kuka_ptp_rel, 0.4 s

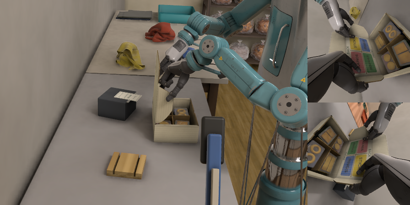R joints 37 33 -54 114 23 -63 -13, 485 -102 171, 48 -22 -85, 42 91 0, 20, tips 16 23 125, 15 72 125, 6 43 74. L joints 25 24 -40 116 15 -70 -22, 477 102 171, 47 25 -85, -48 88 -1, 20, tips 16 -22 124, 15 -72 125, 6 -43 74. Torso joints 389. Base. Camera 529 1217 641, -1 -91 -41, -100 -1 5

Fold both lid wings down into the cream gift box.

R: PTP_REL {A1 1.08, A2 3.91, A3 -1.12, A4 0.44, A5 7.78, A6 6.30, A7 -7.22}
R: GRIP(16.7)
R: SET_index({index_x -0.2, index_y -4.0, index_z 0.0})
L: PTP_REL {A1 0.62, A2 3.97, A3 -0.36, A4 0.43, A5 8.56, A6 4.63, A7 -6.09}
L: GRIP(18.9)
L: SET_thumb({thumb_x -1.0, thumb_y 3.0, thumb_z -0.8})
L: SET_index({index_x 0.6, index_y 8.4, index_z 0.0})
